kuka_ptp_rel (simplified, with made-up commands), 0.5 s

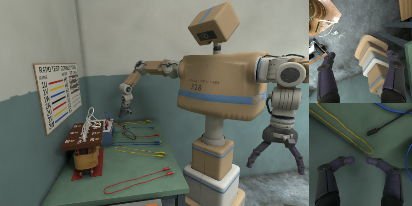R joints 34 97 -82 90 -52 -29 83, 88 -766 92, -20 -56 -80, 97 1 -25, 25, tips 0 -21 130, 0 20 131. L joints 101 61 -102 141 -84 0 -71, 251 330 182, 0 0 -100, 47 -88 0, 126, tips 0 75 146, 0 -74 147. Torso joints 533. Base. Camera 880 400 531, -69 -69 -23, -70 71 -3

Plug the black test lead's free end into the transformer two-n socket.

R: PTP_REL {A1 2.35, A2 -8.08, A3 3.20, A4 -10.34, A5 -9.29, A6 4.50, A7 25.61}
R: GRIP(25.0)
